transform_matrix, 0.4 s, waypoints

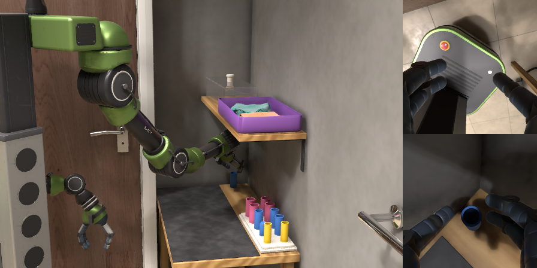R 840 -131 827, 72 3 -69, 3 -100 0, 38, tips 0 -28 146, 12 27 147, -12 27 146. L 258 60 645, 0 0 -100, 45 -89 0, 56, tips 0 37 145, 12 -36 147, -12 -36 146. Base. Camera -873 -1267 1480, 77 59 -24, 61 -80 0
right matrix: 0.695 0.032 0.719 0.840 0.020 -0.999 0.025 -0.131 0.719 -0.003 -0.695 0.827; gripper: 0.038; thumb: 0.000 -0.028 0.146; index: 0.012 0.027 0.147; middle: -0.012 0.027 0.146
left matrix: 0.892 0.452 0.003 0.258 0.452 -0.892 0.001 0.060 0.003 0.000 -1.000 0.645; gripper: 0.056; thumb: 0.000 0.037 0.145; index: 0.012 -0.036 0.147; middle: -0.012 -0.036 0.146
base: 0.000 0.000 0.000

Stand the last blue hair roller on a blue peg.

right matrix: 0.694 0.037 0.719 0.840 0.024 -0.999 0.029 -0.131 0.719 -0.003 -0.695 0.794; gripper: 0.037; middle: -0.012 0.026 0.146
left matrix: 0.892 0.452 0.004 0.258 0.452 -0.892 0.000 0.060 0.004 0.001 -1.000 0.645
